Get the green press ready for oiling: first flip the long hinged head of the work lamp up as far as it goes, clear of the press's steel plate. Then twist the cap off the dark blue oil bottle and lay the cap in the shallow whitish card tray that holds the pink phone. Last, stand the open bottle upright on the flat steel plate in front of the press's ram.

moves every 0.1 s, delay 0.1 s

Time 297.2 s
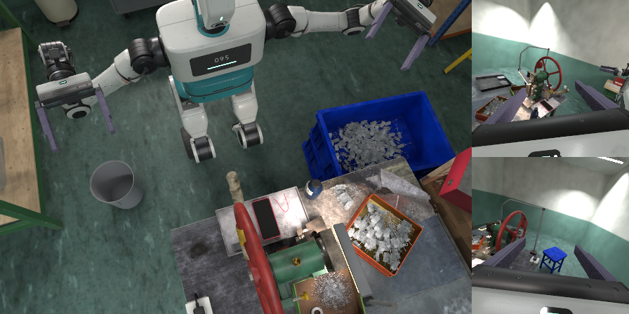C569 R405687331541512410410487458128e358752395 L606688398446516417419463546128e610741478

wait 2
Le501502494
hold
R500500500500500500478 L500500500500500500460e501504491
R504498501499498499500 L503506494500500500460e500506491
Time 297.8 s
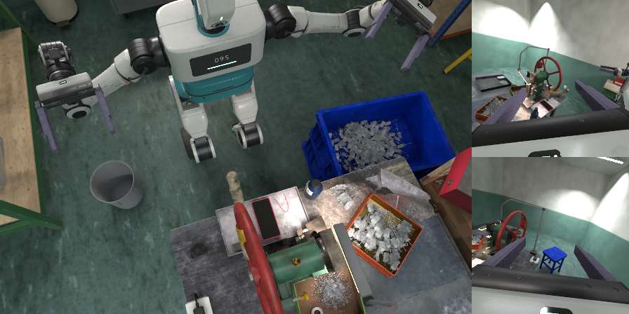C569 R405688331541512410410487458128e358752395 L606688398446516417419463546128e611742475

R511496502498495497500 L506514485501500500460
R518494504497491495500 L510524475502499501500
R523492506496488494500 L514531469502498501460
R525490506496486493500 L514534465503499501464
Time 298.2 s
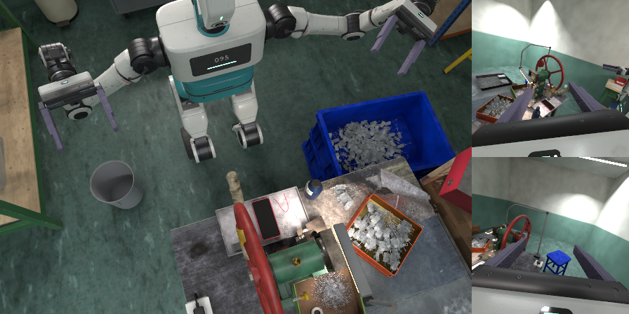C569 R411685332550507414414491449106e359754394 L609696391446517417419461544077e610745474

R526489506496486492500 L511534463504499501500
R526490507495486492500 L506533461504499501500
R527490508495486493500 L502532460505500500500
R526490508496486493500 L497531460506501499500
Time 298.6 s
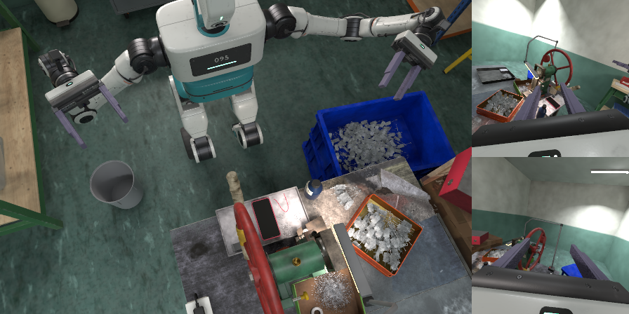C569 R423681335567495426426496433106e363758392 L613711374446521418420457542052e611743472

R525489508496486492500 L492530459506501499500
R524488507495486492500 L488528459506501499500e505491482
R523487507495486492500 L487527459507501499500e504497472
R521487507495486491500 L483525459508501498500e502502464
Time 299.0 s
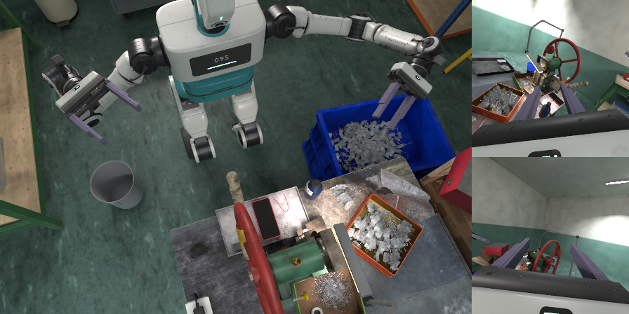C569 R434676338580483442441498419106e366761388 L609724356444530422420455540052e613739464

R520486507495487490500 L479523459509501497500e499505459
R518484507495488490500 L476521460510501496500e496505457
R516484507495489489500 L474519461511500496500e494502457
R513483507495489488500 L473517461511499495500e493497458
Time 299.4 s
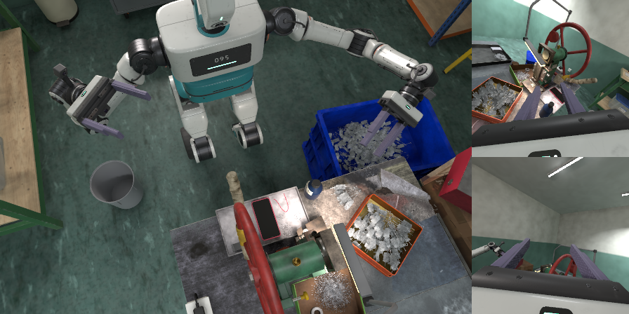C569 R442669341586467460458499409106e372765384 L600734339444543429419453535052e612741445

R512482507494490488500 L472516461511498493500
R510481505494491488500 L472514462512497492500
R508480504495492487500 L472512463513495490500
R507480503496492486500 L475508465512493488500
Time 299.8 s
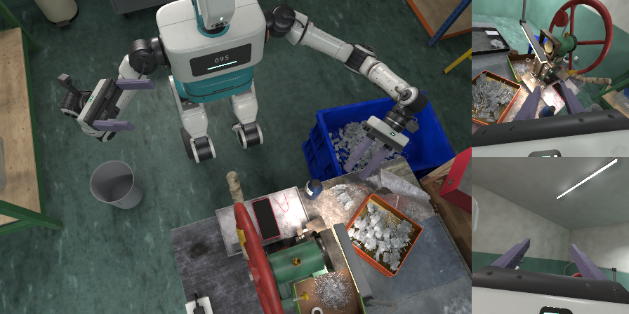C569 R447661344582449476471498404106e382769377 L588741322451561438414456525052e607736426

R508480501496493485500 L478504468510492488500
R511481496497495485500 L484499472508491487500
R514482490498496484500 L489496475506489487500
R518484482501498484500 L494492478504488487500
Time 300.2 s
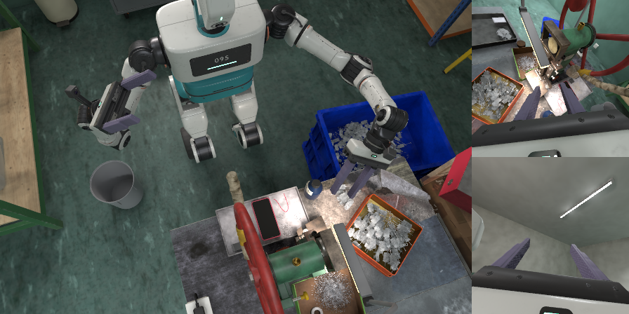C569 R452653343571431487480499402106e396772370 L580743308472577443405471508052e599727410

R523487474504501485500 L497490481503488486500
R523491471506503487500 L499488484502489487500
R521495471508504489500e510496494 L499488486501489488500
R518497476507504491500e518499495 L500489488500491490500
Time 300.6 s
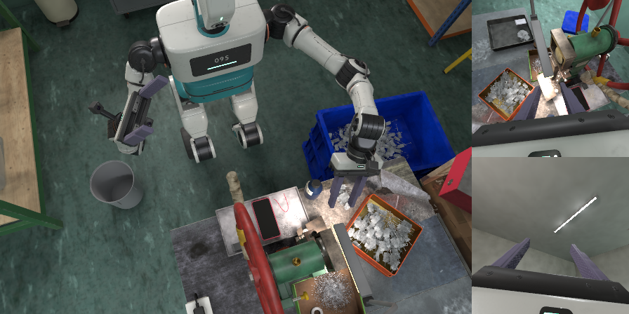C569 R461647332554418481480509403106e406772366 L578738300497583444401490490052e591718401

R513498482505503493500 L500491490500493492500
R509500487504501496500 L501495494500495495500
hold
hold
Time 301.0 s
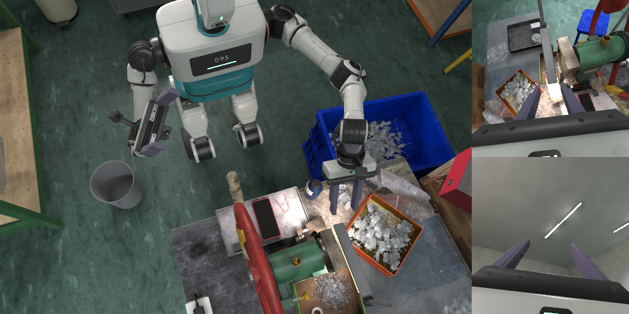C569 R467646325546415474478518404106e417773365 L578735297511583445402500480052e587715398

hold
hold
L500509493
L500518487
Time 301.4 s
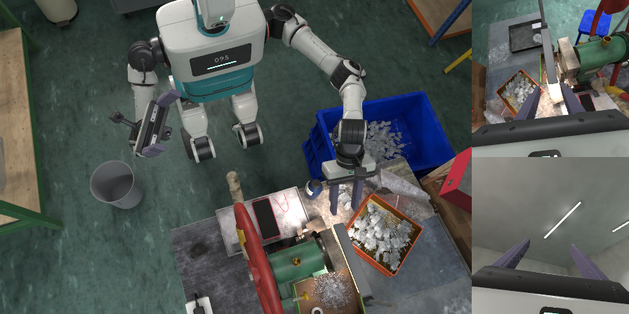C569 R467646325546415473478518404106e417773365 L578735296511583445402500480052e587715398

L500526482
L500528480499500500500
L500525482
L501520486
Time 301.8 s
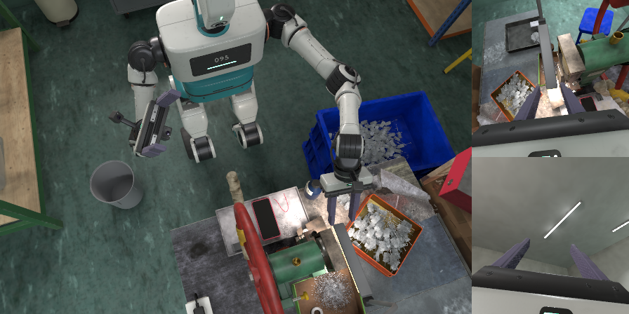C569 R467647325546415473478518404106e417773365 L579747289511583445402500480052e583719394

L501516488
L502514490
L501508494
hold
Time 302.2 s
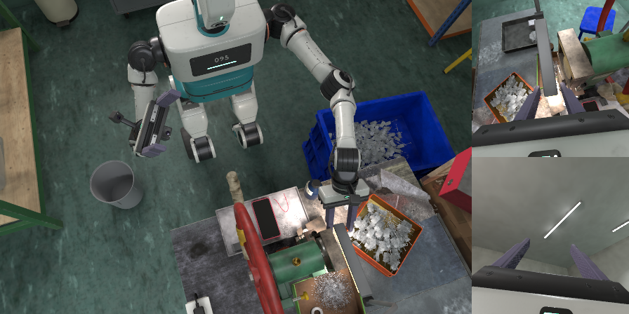C569 R466647325546415473478518404106e417773365 L579753284511583445402500480052e580721392

hold
L501500501499500500478
hold
L500500500
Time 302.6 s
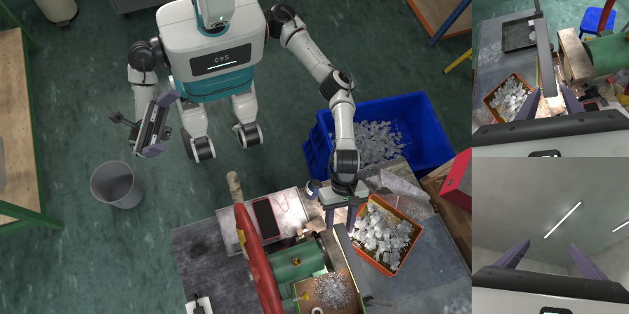C569 R467647325546415473478518404106e417773365 L579754284511582444402500480051e581721393

hold
hold
hold
L500487501497500499495
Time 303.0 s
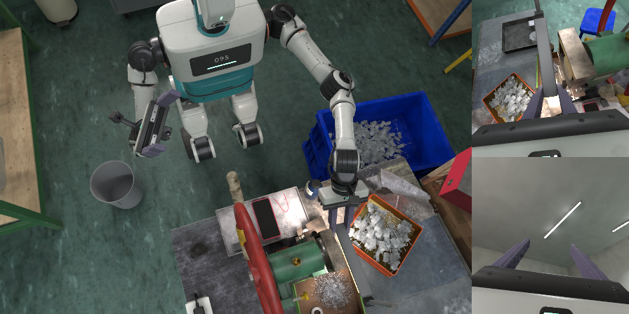C569 R467647325546415473478518404106e417773365 L579754284511582444402499480034e580721393

L500474502494500498500
R500499501 L501459501490500497500
L501453499488500497500
L501451496487500497500
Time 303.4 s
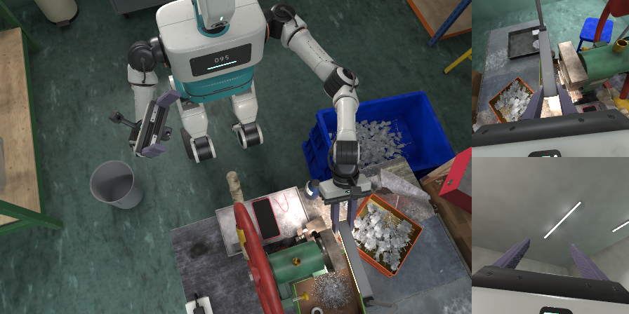C569 R467646325546415473478518404106e417773365 L579740284513576436402500479034e584718395

L502452492486500496500
L503451489486500497500
L504453486486500497500
L504457484486500498500
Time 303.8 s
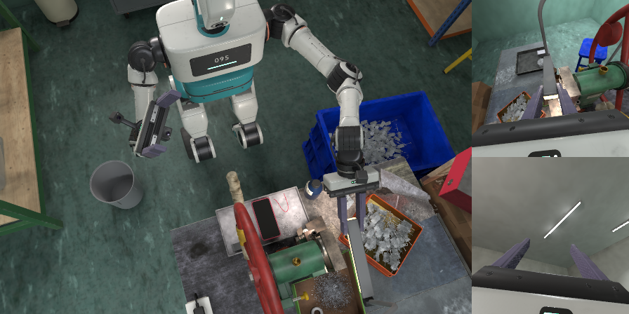C569 R467647325546415473478518404106e417773365 L580722279516565426402500479034e583712395

L504461484487500497500
L503470487489501497500
L502477491491500498500
L502481494493501499500
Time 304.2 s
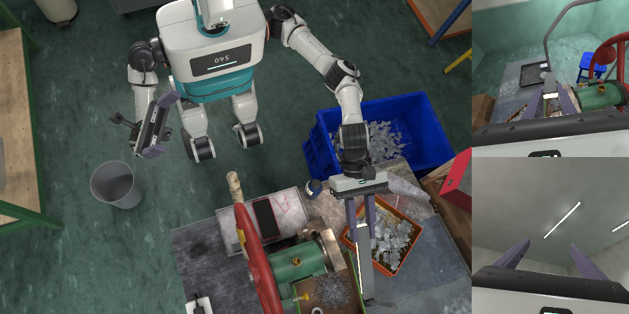C569 R467647325546415473478518404106e417773365 L581711273517556419402500479033e580709394

L502482495494500499500
L501486497
hold
hold
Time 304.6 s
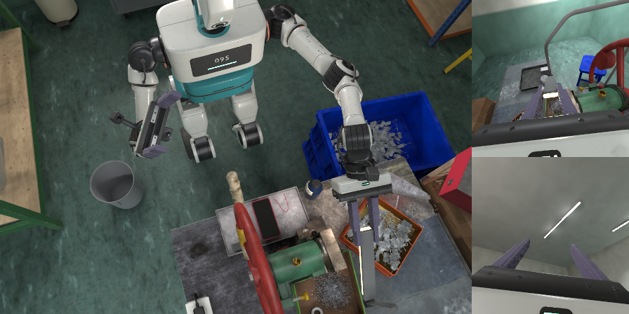C569 R467647325546415473478518404106e417773365 L582710272517555418402500480034e579707393

hold
L499498502500500500500
hold
hold
hold
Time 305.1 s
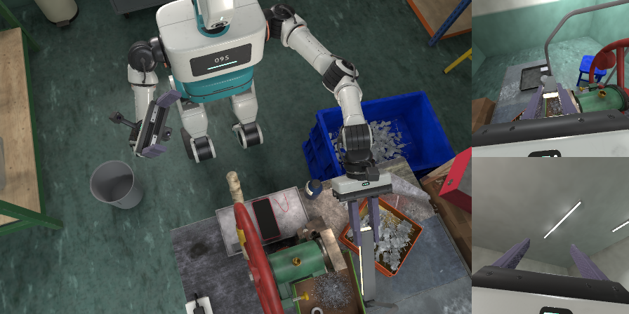C569 R467647325546415473478518404106e417773365 L582710272517555418402500480034e579708393

L499499501
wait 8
L500499500500500500522
hold
hold
L500502501
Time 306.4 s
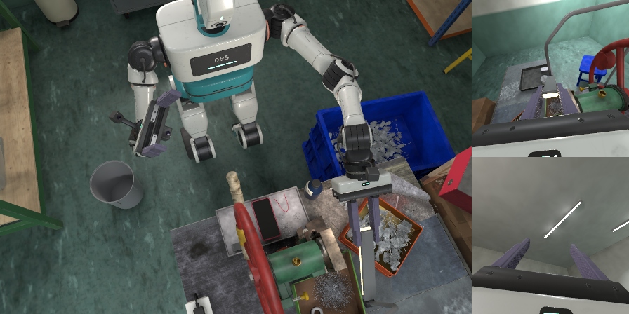C569 R467646325546415473478518404106e417773365 L582709272517555418402500480055e578707393

R504504500500500501500 L500499502499500500500
R514513502502501505500 L499490507497500499500
R525522505503501510500 L498484513497500499500
R534530506504500514500 L497484519
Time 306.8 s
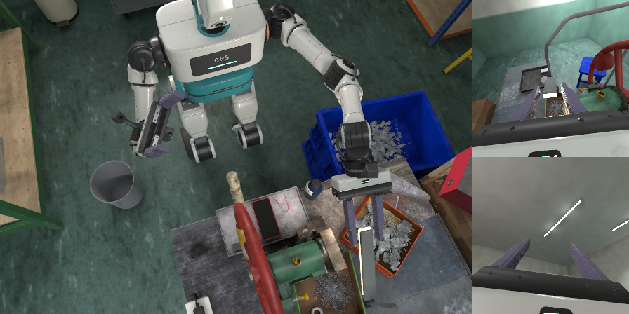C569 R471650326550418472476518405106e419776368 L581706274517552417402500480056e582708395

R540537506505500516500 L496487523501501498496
R542539507505500516500 L494493528505505493500
R543539508505500517500 L494501530509510488500
R542539508505499517500 L495510530513516482500
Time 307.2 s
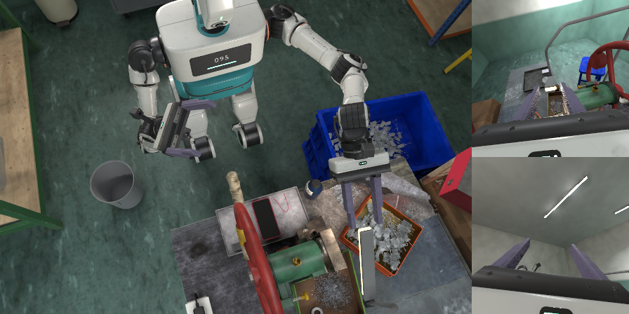C569 R488666329567434466471519406106e422781373 L579702285517554418402508485052e588707400

R542539508505499517500e503503504 L495517529516520478500
R542540508505500518500 L496521527517522477500
R541540508505499518500 L495522526517523478500
R541540508504499517500 L496523526517524480500
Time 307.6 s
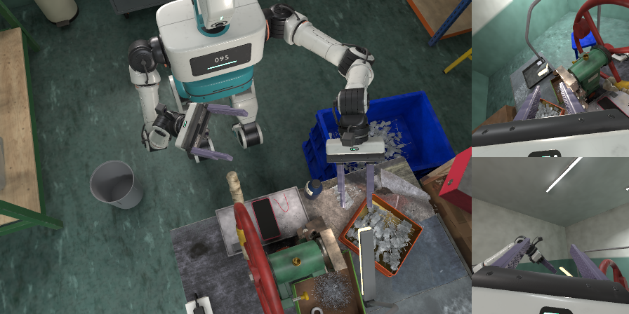C569 R506684333582456462467518407106e425782375 L577709297514567427410539519052e593705404

R541540508504499517500 L496523526516525481500
R540541508505499517500 L496522526516526482500
R540541509505498518500 L496522526516527483500
R539541509505498518500 L495521526516528484500
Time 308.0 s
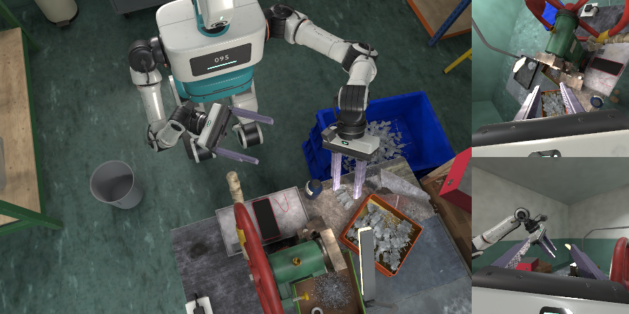C569 R524702336590480461464515408106e432781374 L575719308509580440439552560052e595705407

R539540509504498517500 L496522526515528485500
R538542508504498516500 L497522526515529486500
R536543508504498516500 L497523525515530487500
R533545508504498516500 L496524524514530488500
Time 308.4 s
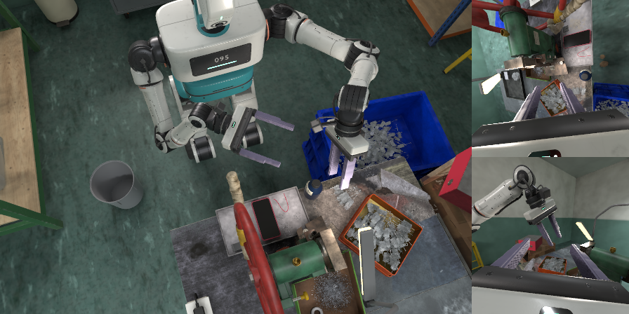C569 R541720340593506464463511408106e439779373 L573728320506590456484544588052e597706409

R529547507503499514500 L496525523514530490500
R525549505503499512500 L497526522514531491500
R520551504502498510500 L497528520514532492500e501501501
R515552502501498508500 L498530518514532494500e500501500
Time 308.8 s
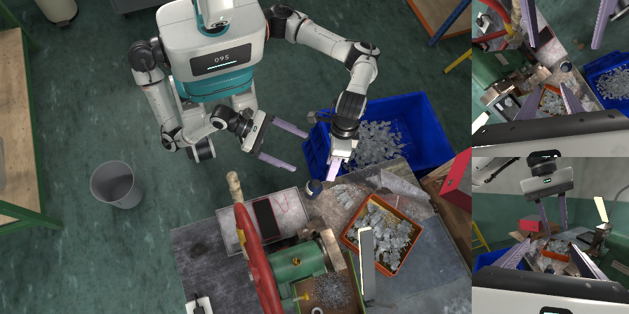C569 R553741343590526466463508408106e442779375 L572740330503596474533524591052e598707409

R508553500500499505500 L499530513512532495500
R502554499499499503500 L500532507511533495500
R499554497498499502500 L501532502510533496500
R500553495498499501500 L501531499509533496500
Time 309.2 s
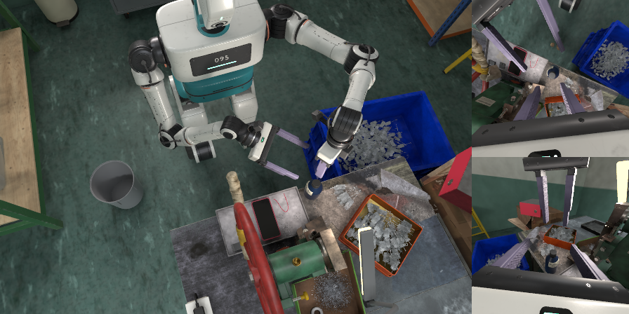C569 R556764343589532467464504407106e435786382 L572753334502599490574505567052e596711407

R502552494498499501500 L502529497507533497500
R505549491498499501500 L502525496506533498500
R507543490498499500500 L502520496505531498500
R506533491498500500500 L501515497503524499500
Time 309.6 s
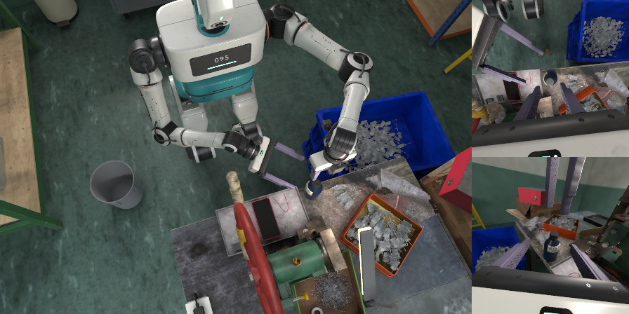C569 R558786339589532468466501406106e430788385 L572765333503600500597497524052e593715403

R504521494 L500509498502516499500
R502509497 L500504499501508499500
L500501500500502500500
R500500500
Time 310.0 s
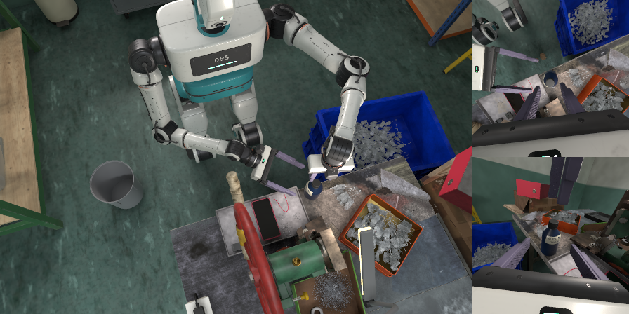C569 R559794337589532467466499406106e431788386 L572769333505600502600495503052e592715402

hold
hold
R510504496500500500486
R520508492
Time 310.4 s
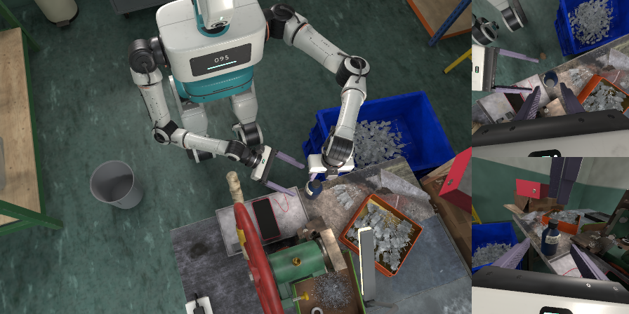C569 R560794337589532467465499406106e432788385 L573769333504600502600496503052e592715402

R527511490
R530512488
R528511489500500501489
R523510491
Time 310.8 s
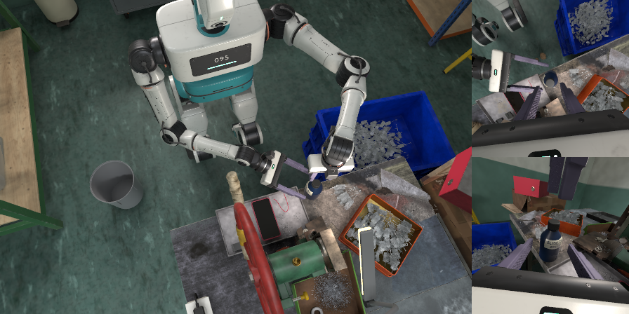C569 R572799332589532467466499406084e444784382 L573769333504600502600495503052e592715402

R518508493
R515506494
R509503497
R503501499
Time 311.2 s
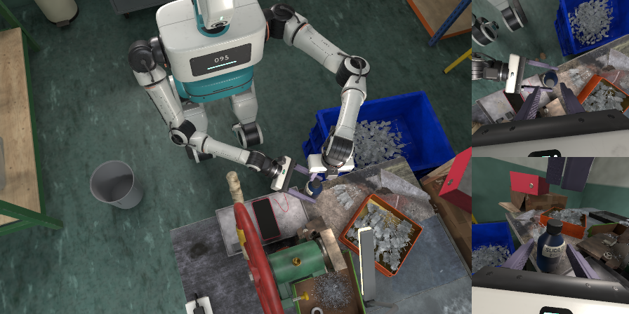C569 R580802329589532467466499406084e451780381 L573769333504600502600495503052e592715402

hold
R500499500500500500470
hold
hold
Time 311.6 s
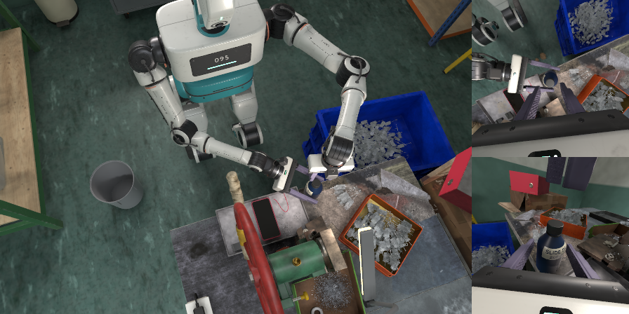C569 R580802329589532467466499406084e451780381 L573769333504600502600496503052e592715402

hold
hold
hold
hold
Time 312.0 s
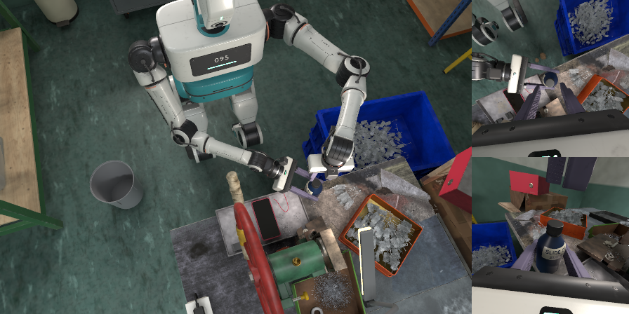C569 R580802329589532467466499406061e451780381 L573769333504600502600496503052e592715402

hold
R500500500500500500490
hold
L500501500
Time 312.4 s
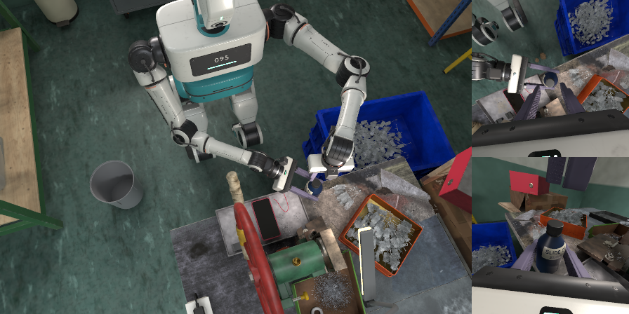C569 R580802329589532467466499406061e451780381 L573769333504600502600496503052e592715402

L500510499499501500500
L500522499498502499492
L501529499497503499500
L501529499497502499500
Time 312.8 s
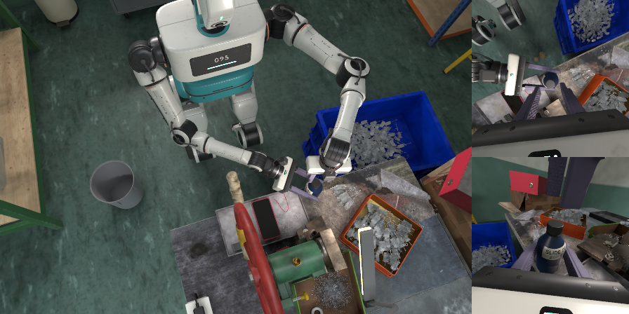C569 R580802329589532467466499406061e451780381 L573777332505600499600495501050e594719404

L501525499
L500520499
L501512499
L500505500
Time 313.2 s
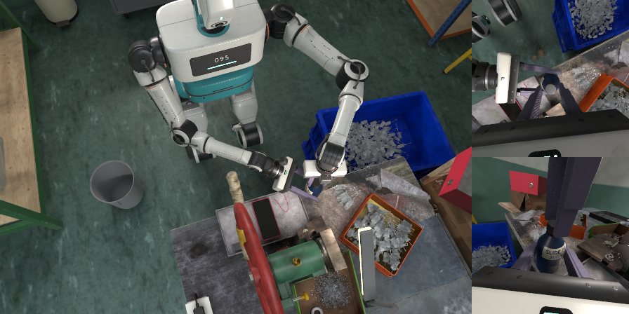C569 R580802329589532467466499406061e451780381 L573785332506600498600494500044e594723404

L500501500
L500500500500501500477
hold
hold
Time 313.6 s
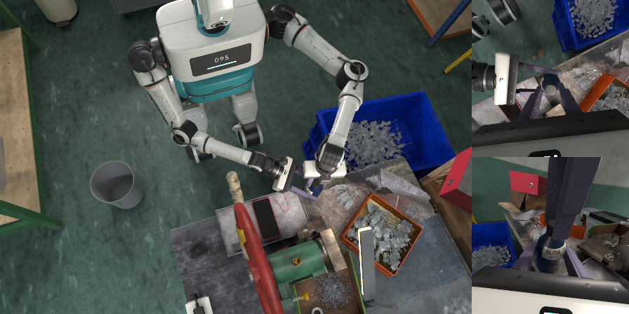C569 R580802329589532467466499406061e451780381 L573786332506600497600494499044e594723404

hold
hold
hold
hold
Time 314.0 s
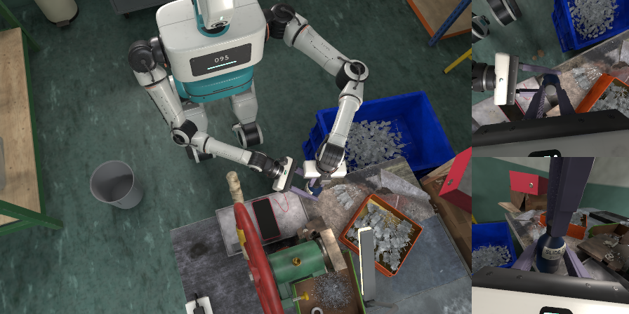C569 R580802329589532467466499406061e451780381 L573786332506600497600494499028e594723404

L500500500500500500490
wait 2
L500500500499491501500
L500500500499480501500
L500500499498464501500
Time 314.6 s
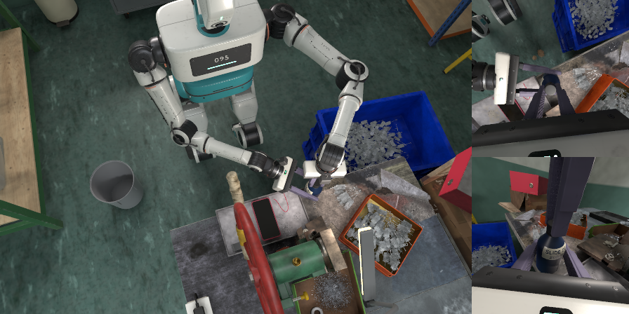C569 R580802330589533469467499406061e450779379 L573786332506600497600495507028e594724404

L500499499497451501500
L500499499496446502500
L500500500496447502500
L500499500497448501500
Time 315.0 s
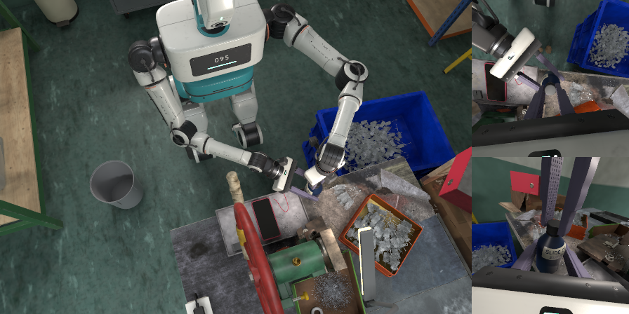C569 R580802329589532467466499406061e451780381 L573786332506600497571498570028e594725404

L500499500497448501500
L500499500496447501500
L500499500496447501500
L500499500497448501500
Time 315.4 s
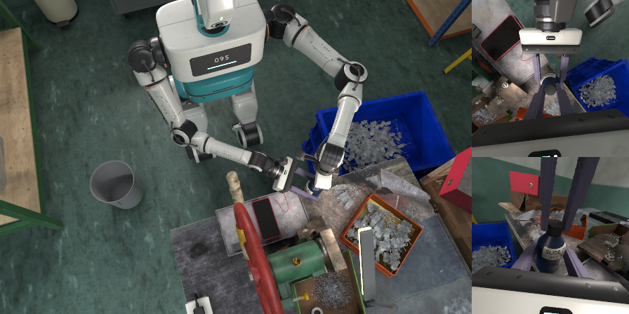C569 R580802329589532467466499406061e451780381 L573785332506600497500503600028e594726404

L500500500497448501500
L500499500497447501500
L501499500497447501500
L500499500497448501500
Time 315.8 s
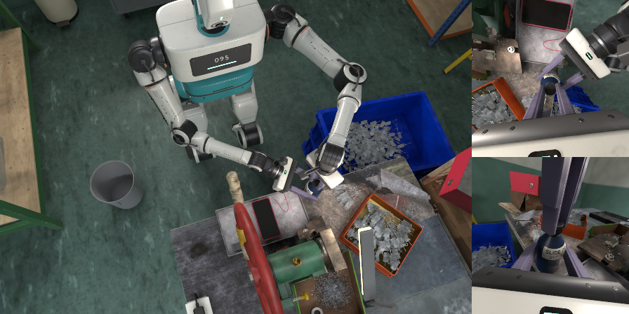C569 R580802329589532467466499406061e451780381 L573785332506600497429506570028e594727404

L500499501497448501500
L500499501497448501500
L500499500497448501500
R500501499500500500500 L500499500497447501500
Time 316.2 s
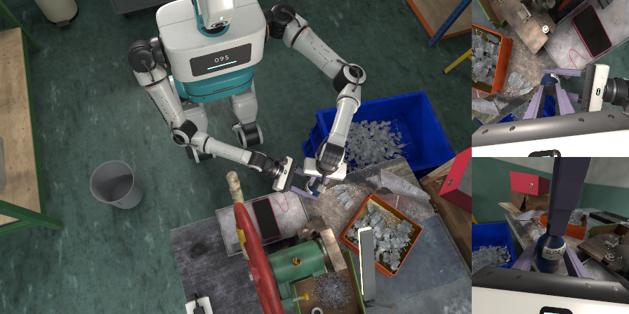C569 R580802329589532467466499406061e451780381 L573785332506600497400506498028e593729404

L500499501498447501500
L500499501498448501500
L500499500497448501500
L500499500497447502500
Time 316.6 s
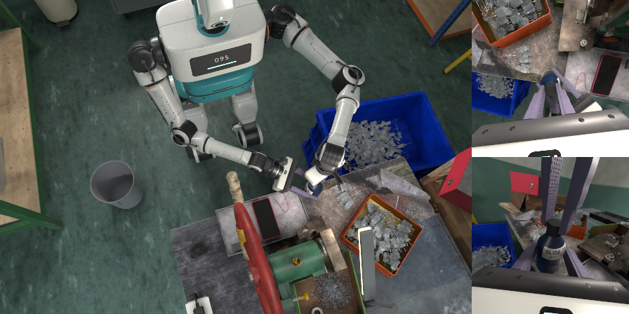C569 R580802329589532468466499406061e451780380 L573785332506600497431502428028e593730404

L500499501498447502500
L500499501498448501500
L499499501498448501500
L500499500497448502500
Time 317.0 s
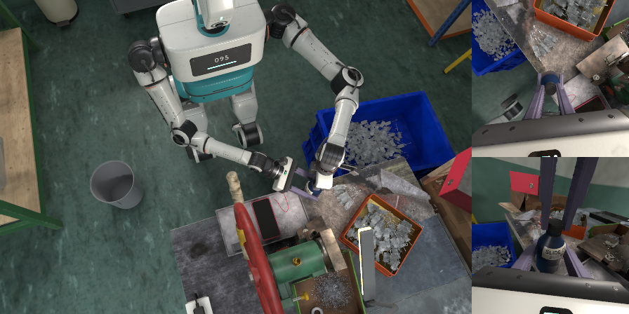C569 R580802329589532467466499406061e451780380 L573785332506600497503497400028e592732404

L500499500497451502500
L500497500499469501500
L499495500
L500495500
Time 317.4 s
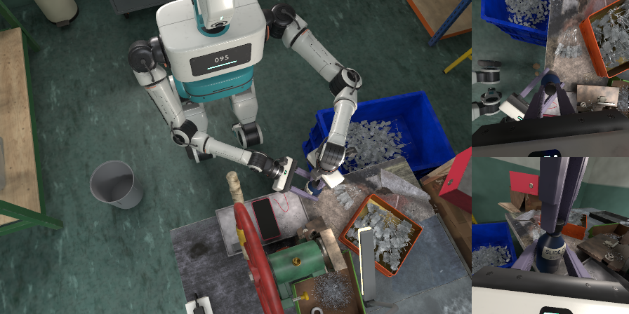C569 R580802329589532467466499406061e451780380 L573784332506600498557495418028e592733403

L500498500500500500500
hold
hold
R500500500500500500525 L500495500
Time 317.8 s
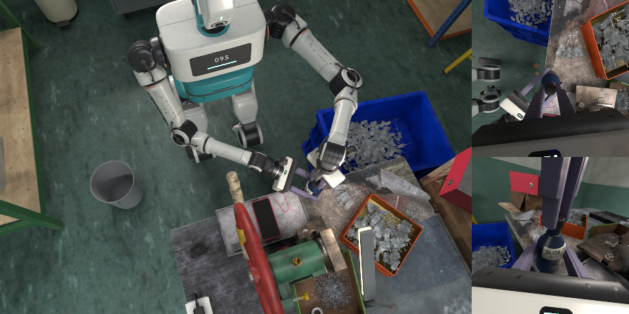C569 R580802329589532467466499406061e451780380 L573783332506600498557495418028e592732403

L499489500
L495486496500501500500
L491487492500503501500
L485492486501504502500
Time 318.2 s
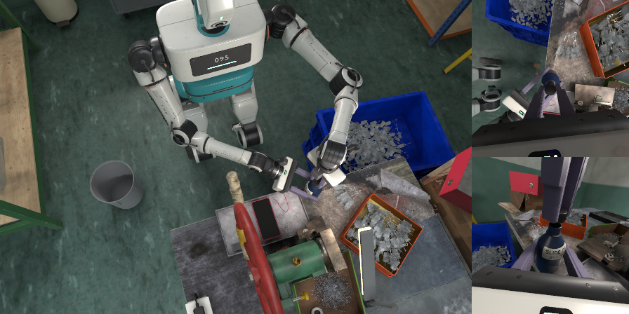C569 R580802329589532467466499406078e451780381 L571778331505600498556495417028e590730401

R498499501 L481498481501505502500
R489496505e487505500 L479503478501506502500
R477491509 L480507479500506502500
R466487513 L484515483500506502500
